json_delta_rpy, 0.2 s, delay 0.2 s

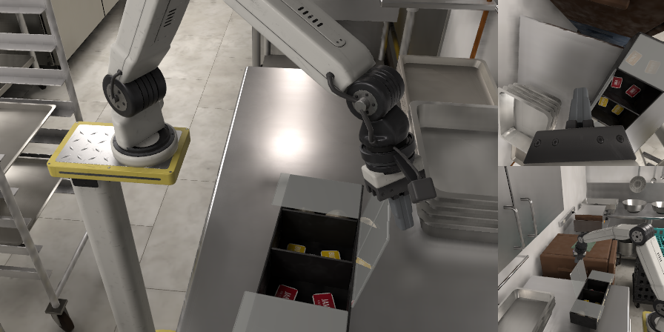R 579 -285 1145, 32 -20 -92, -88 -42 -22, 0. Camera 431 -791 1640, -10 77 -63, 99 12 -1

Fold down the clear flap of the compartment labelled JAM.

{"arm": {"position": {"x": -42.4, "y": 5.5, "z": -8.0}, "rotation": {"roll": 0.5, "pitch": 0.6, "yaw": -2.3}, "grip": 0.01}}
